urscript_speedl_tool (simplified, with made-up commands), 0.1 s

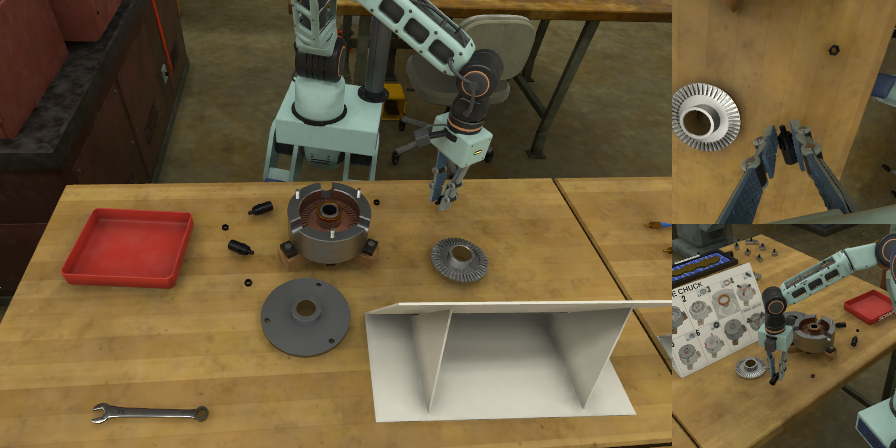R 258 647 700, -1 100 0, -52 -1 85, 21. Base. Camera 1583, 4 73 69, 100 -6 0

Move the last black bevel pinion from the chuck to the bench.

speedl(in_tool([-0.004, 0.000, 0.108, 0.01, 0.03, -0.13]), a=5)
rq_move(255)
set_base([0.000, 0.000, 0.00])
